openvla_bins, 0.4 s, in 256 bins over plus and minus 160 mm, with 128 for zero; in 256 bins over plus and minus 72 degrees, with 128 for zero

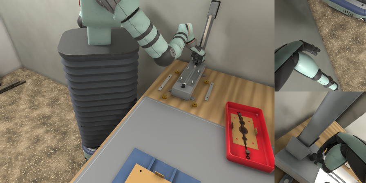R 344 -165 1044, 2 71 71, 87 34 -36, 0, tips 14 36 90, 16 43 91, 6 37 59. L -349 -144 1510, -75 38 55, -66 -49 -57, 81, tips 13 10 103, 18 -89 104, 3 -89 105. Base. Camera 1366, 3 -77 -64

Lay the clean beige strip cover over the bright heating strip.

128 127 128 128 128 128 1 126 122 135 126 133 135 128 128 125 128 128 128 128 128 128 255 128 128 128 128 128 128 128 128 128 128 128 128
